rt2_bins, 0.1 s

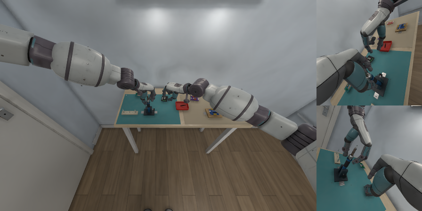R 743 -66 910, 22 26 -94, 60 72 35, 11, tips 21 36 153, 23 80 155, 9 54 93. L 701 69 916, -2 0 -100, -75 66 2, 33, tips 21 -31 153, 34 -85 155, 9 -85 154. Base. Head 0 49. Camera 193 0 1443, 66 0 -75, 0 -100 0

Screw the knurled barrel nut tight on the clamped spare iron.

0 128 128 128 128 128 128 231 128 128 128 128 128 128 128 128 128 129 128 128 127 128 154 184 128 128 128 128 128 128 128 128 128 128 128 128 128 128
